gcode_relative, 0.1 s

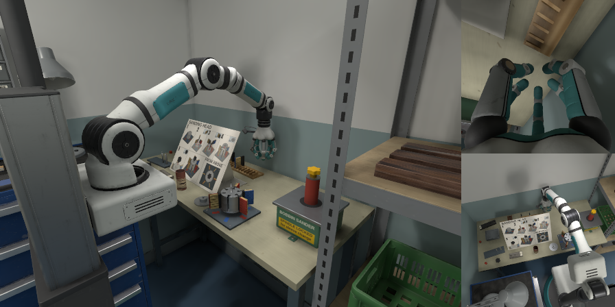R 755 107 117, -1 0 -100, 86 -51 0, 36, tips 0 -26 147, 25 -8 146, 15 22 147, -15 21 146, -26 -8 146. Base. Camera -109 -644 526, 62 71 -33, 75 -66 -2

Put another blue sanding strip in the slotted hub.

G91 G1 X-4.3 Y26.3 Z0.3 A0.3 B0.0 C-7.8 S36.6
